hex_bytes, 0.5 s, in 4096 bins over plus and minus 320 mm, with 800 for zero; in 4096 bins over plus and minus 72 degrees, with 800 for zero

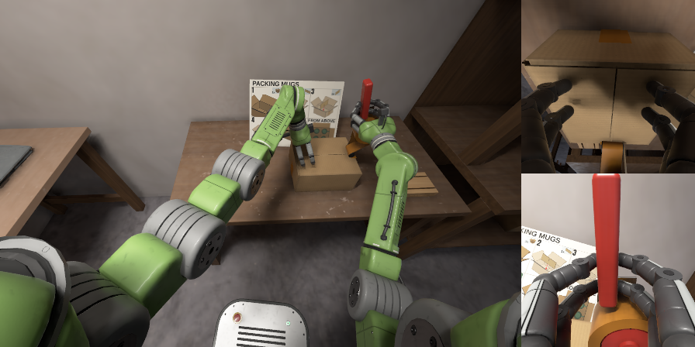R 339 387 572, -1 -1 100, 96 -30 0, 15, tips 19 -15 146, 18 16 146, -18 15 145, -18 -16 146. L 177 578 552, 34 94 1, -5 0 100, 85, tips 19 51 146, 18 -50 147, -18 -51 147, -18 51 146. Base. Head 5 52. Camera 714, 0 79 62, 100 0 0

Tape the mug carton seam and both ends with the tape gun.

81E6987F580080A6B2FFF8008008008008008008008008008008008008037FF7FE8008008004788008008008007F87FF800800800800800800800800800800800
